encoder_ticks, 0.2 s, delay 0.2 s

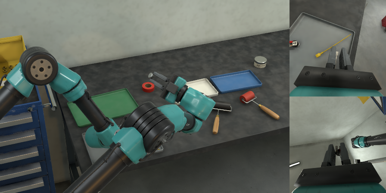R joints 5 49 82 -102 -101 3, 715 -116 356, -20 93 31, -69 9 -71, 17. L joints -27 57 105 30 -33 143, 666 -63 36, 75 -29 -59, -36 -93 0, 13. Camera -371 -920 1291, 63 49 -60, 62 -78 1
2102,2611,2976,885,899,2081,17,1746,2699,3243,2393,1673,3675,13

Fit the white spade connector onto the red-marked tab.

2102,2611,2976,885,899,2082,0,1749,2709,3241,2383,1667,3683,13
